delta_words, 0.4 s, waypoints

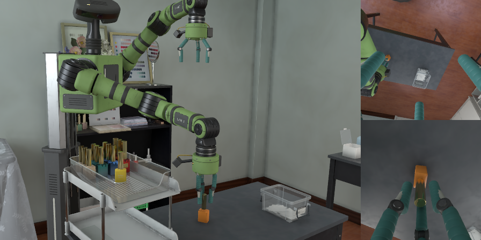R 86 442 1092, 0 100 0, -27 0 96, 28. L 59 18 1416, 0 100 0, 21 0 98, 102. Camera 520, 0 17 99, 100 -2 0

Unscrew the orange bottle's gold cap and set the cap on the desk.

R right 0 cw 55 L right 0
